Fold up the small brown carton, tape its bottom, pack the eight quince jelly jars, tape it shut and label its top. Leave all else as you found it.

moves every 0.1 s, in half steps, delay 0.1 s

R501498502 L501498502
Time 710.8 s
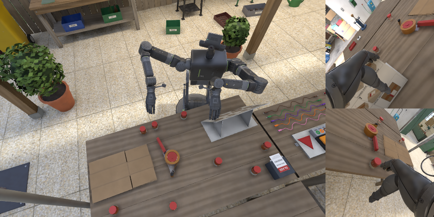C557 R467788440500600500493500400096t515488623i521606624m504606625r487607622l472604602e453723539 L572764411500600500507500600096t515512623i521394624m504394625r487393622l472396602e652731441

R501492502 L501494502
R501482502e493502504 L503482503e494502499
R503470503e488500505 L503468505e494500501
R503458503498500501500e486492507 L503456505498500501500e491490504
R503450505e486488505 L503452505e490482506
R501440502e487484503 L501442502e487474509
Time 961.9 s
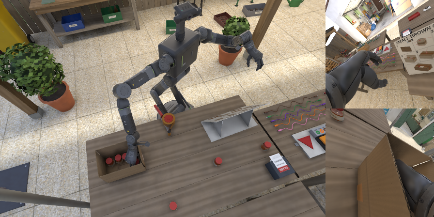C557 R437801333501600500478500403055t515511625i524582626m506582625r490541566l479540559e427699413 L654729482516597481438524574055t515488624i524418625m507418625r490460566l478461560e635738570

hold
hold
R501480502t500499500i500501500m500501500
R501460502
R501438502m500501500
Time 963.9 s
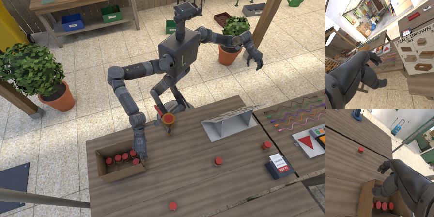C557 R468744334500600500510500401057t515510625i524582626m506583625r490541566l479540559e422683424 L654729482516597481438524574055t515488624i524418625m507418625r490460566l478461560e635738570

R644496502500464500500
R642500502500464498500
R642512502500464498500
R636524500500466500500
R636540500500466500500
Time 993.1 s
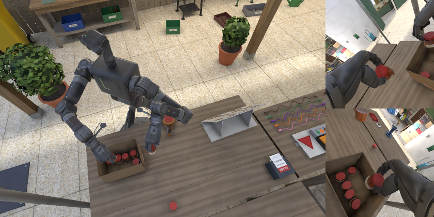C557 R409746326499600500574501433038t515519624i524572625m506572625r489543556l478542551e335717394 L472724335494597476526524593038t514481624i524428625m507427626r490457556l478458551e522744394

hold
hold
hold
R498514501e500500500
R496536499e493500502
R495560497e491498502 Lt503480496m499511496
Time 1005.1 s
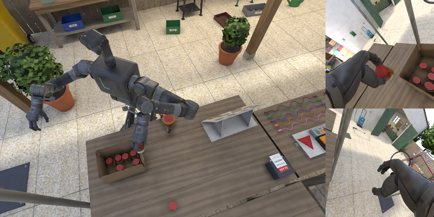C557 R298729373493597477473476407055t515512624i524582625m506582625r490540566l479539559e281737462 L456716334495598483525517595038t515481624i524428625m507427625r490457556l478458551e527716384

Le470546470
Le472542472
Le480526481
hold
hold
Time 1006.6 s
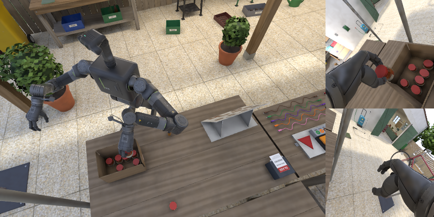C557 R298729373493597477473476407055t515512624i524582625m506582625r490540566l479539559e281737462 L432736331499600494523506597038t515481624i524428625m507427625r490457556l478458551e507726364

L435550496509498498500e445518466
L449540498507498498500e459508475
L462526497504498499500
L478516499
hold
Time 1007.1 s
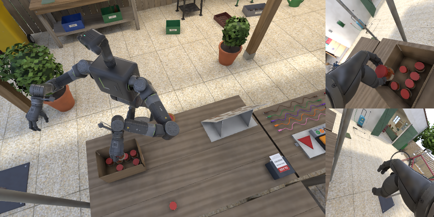C557 R298729373493597477473476407055t515512624i524582625m506582625r490540566l479539559e281737462 L419745330500600500521500598038t515481624i524428625m507427625r490457556l478458551e497730358

hold
hold
hold
hold
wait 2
L504514501
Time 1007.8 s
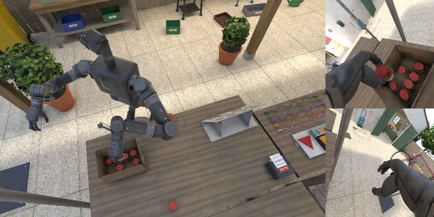C557 R298729373493597477473476407055t515512624i524582625m506582625r490540566l479539559e281737462 L419746330500600500521500598038t515481624i524428625m507427625r490457556l478458551e497730359

L506536499
L509562498
L511576498
L511586497
L511590497500498500500
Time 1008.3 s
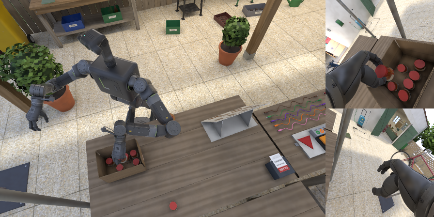C557 R298729373493597477473476407055t515512624i524582625m506582625r490540566l479539559e281737462 L421761330500600500521500598038t515481624i524428625m507427625r490457556l478458551e502735364

L509588496
L509584498
L504574499
L504572501e508516516
L502564500e505514512
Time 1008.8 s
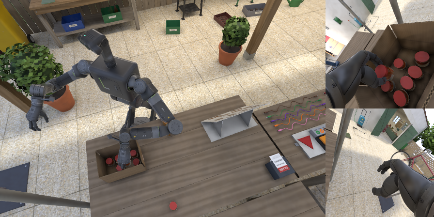C557 R298729373493597477473476407055t515512624i524582625m506582625r490540566l479539559e281737462 L423782329500600500521500598038t515481624i524428625m507427625r490457556l478458551e505741370

L502560500
L500556502t502480495m499510497
L500552502
L501548502
L502540500
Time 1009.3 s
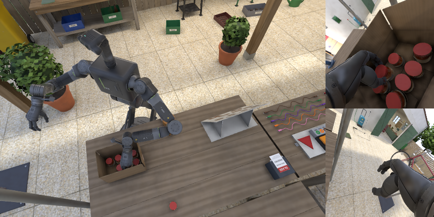C557 R298729373493597477473476407055t515512624i524582625m506582625r490540566l479539559e281737462 L423797329500600500521500598038t515481624i524428625m506427625r490457556l478458551e505745373

L500528500
L500520502
L500510502
hold
hold
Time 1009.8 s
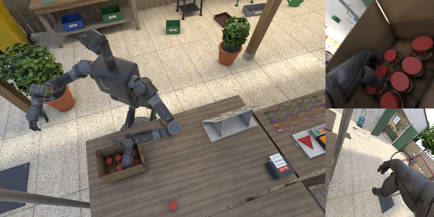C557 R298729373493597477473476407055t515512624i524582625m506582625r490540566l479539559e281737462 L423802329500600500521500598038t515481624i524428625m506427625r490457556l478458551e505747374

L502496500
hold
hold
L500498502t501490499i500505500m500505499
Lt501500500i500501500m500501500
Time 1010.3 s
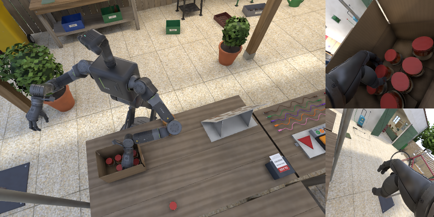C557 R298729373493597477473476407055t515512624i524582625m506582625r490540566l479539559e281737462 L423802329500600500521500598039t515481624i524428625m506427625r490457556l478458551e505747374

Lt500501500i500499500m500499500
Lt500501500i500498500m500498500
Lt500501500i500498500m500498500
Lt500502500i500498500m500497500
Lt500505500i499492500m500494500r500501504l500501503
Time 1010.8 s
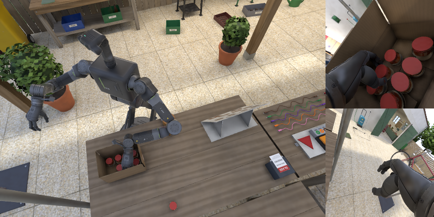C557 R298729373493597477473476407055t515512624i524582625m506582625r490540566l479539559e281737462 L423802329500600500521500598045t515484624i524425626m506424626r490457556l478458551e505747374

Li499491500
Li499492499r500503504l501502506
Li500498499r500501505l500501504
Li500502500m500499499r500501505l500500503
Lr500500504l500500502
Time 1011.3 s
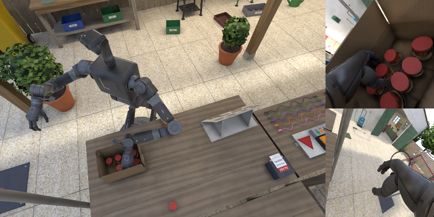C557 R298729373493597477473476407055t515512624i524582625m506582625r490540566l479539559e281737462 L423802329500600500521500598055t515488624i523417625m506419625r490460563l478460557e505747374

hold
Lm500498500r500500502
Lr500500501l501500501
hold
Lm500498500
L500484498t500501500i500499500m500496500l500501501
L500458498
L500426498
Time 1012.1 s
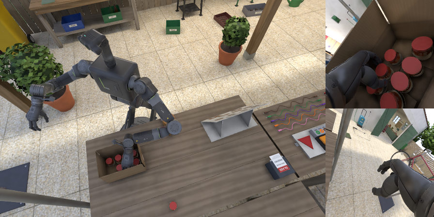C557 R298729373493597477473476407055t515512624i524582625m506582625r490540566l479539559e281737462 L423800329500600500521500598056t515489624i523418625m506418625r490460566l479461559e505746373

L502398500e505462479
L500376502m500497501e501456471
L497366503e494456468
L495362505m500501500
L492360506
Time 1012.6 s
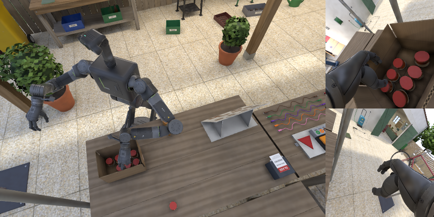C557 R298729373493597477473476407055t515512624i524582625m506582625r490540566l479539559e281737462 L422773329500600499520501598058t515489624i523417625m507414626r490460566l479461560e504737367

L510378492m500503499
L541404469
L574454442m500501500
L592500428500502500500
L602534422
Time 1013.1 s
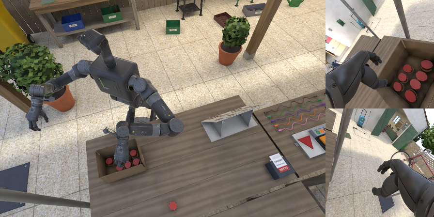C557 R298729373493597477473476407055t515512624i524582625m506582625r490540566l479539559e281737462 L431751322500600500521500598057t515489624i523417625m506417625r490460566l479461560e511727367

L604546420500502500500
L602546422500502502500
L602546422
L600544421498502500500
L600546421
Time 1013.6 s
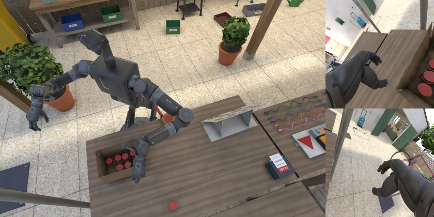C557 R298729373493597477473476407055t515512624i524582625m506582625r490540566l479539559e281737462 L456763302500600500523500597057t515489624i523417625m506417625r490460566l479461560e522720378

L599546423498502500500
L599546423e495506495
L600546421e485518486
L598546421498502500500e475526477
L592542426
